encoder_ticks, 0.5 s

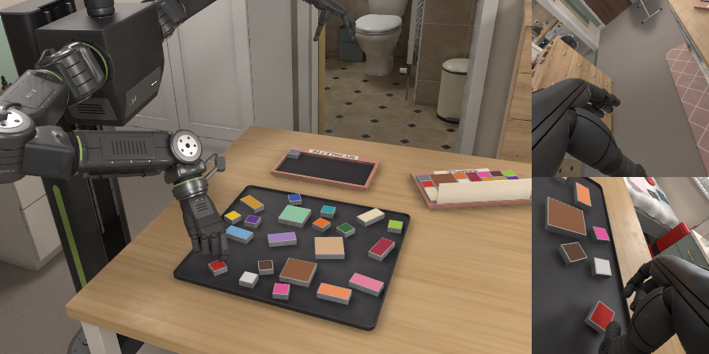R joints 111 81 -133 131 -140 81 -72, 411 -378 892, 0 0 -100, 67 -74 0, 19, tips 13 17 90, 14 61 92, 5 37 62, -8 34 55, -18 33 50. L joints 124 69 -112 105 77 -72 49, 539 360 1092, 0 0 -100, -98 -20 0, 81, tips 13 10 103, 18 -89 104, 3 -90 105, -11 -90 102, -24 -88 86. Torso joints 700. Base. Camera 704 -1089 1496, -22 83 -50, 97 23 -5
3309,2970,540,3539,460,2964,1230,19,13,17,90,14,61,92,5,37,62,-8,34,55,-18,33,50,3464,2837,772,3242,2920,1234,2600,81,13,10,103,18,-89,104,3,-90,105,-11,-90,102,-24,-88,86,700,0,0,2048

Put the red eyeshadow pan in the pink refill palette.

3263,2952,526,3518,417,2926,1258,20,13,17,90,13,61,92,5,37,62,-8,34,55,-18,33,50,3464,2837,771,3242,2920,1235,2600,81,13,10,103,18,-89,104,3,-90,105,-11,-90,102,-24,-88,86,701,0,0,2048
